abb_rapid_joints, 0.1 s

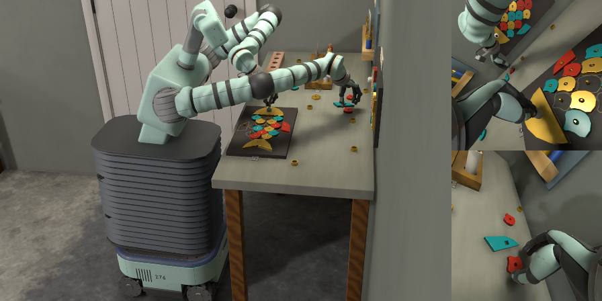R joints 126 20 -90 39 125 -62 20, 728 96 35, -1 0 -100, 74 68 0, 41, tips 13 13 105, 18 66 105, 4 66 105. L joints 140 46 -85 130 121 -114 161, 443 18 56, 0 0 -100, -98 -18 0, 0, tips 11 -34 104, 18 -41 105, 4 -42 105. Torso joints 68. Base. Camera 739 -1759 897, -22 84 -50, 97 22 -6
T_ROB_R: MoveAbsJ [126.0,19.8,-90.5,39.5,124.8,-61.5,19.9], vmax, fine, tool0;
T_ROB_R: g_MoveTo 40.6;
T_ROB_R: Set_thumb [12.5,12.6,104.7];
T_ROB_R: Set_index [17.9,65.6,105.2];
T_ROB_R: Set_middle [3.8,66.1,105.2];
T_ROB_L: MoveAbsJ [139.9,46.2,-85.5,130.2,120.9,-113.5,161.0], vmax, fine, tool0;
T_ROB_L: g_MoveTo 0.0;
T_ROB_L: Set_thumb [11.4,-34.0,104.2];
T_ROB_L: Set_index [17.7,-40.8,105.0];
T_ROB_L: Set_middle [3.8,-41.6,105.0];
Set_torso [68.4];
Set_base [0.0,0.0,0.0];

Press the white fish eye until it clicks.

T_ROB_R: g_MoveTo 41.2;
T_ROB_R: Set_thumb [12.6,12.2,104.7];
T_ROB_R: Set_index [17.9,65.5,105.2];
T_ROB_R: Set_middle [3.7,65.9,105.2];
T_ROB_L: MoveAbsJ [139.7,45.9,-86.0,130.7,119.8,-113.5,161.9], vmax, fine, tool0;
T_ROB_L: Set_thumb [12.5,-38.9,102.5];
T_ROB_L: Set_index [17.7,-40.8,104.0];
T_ROB_L: Set_middle [3.8,-41.3,104.9];
Set_base [0.1,-0.1,0.0];
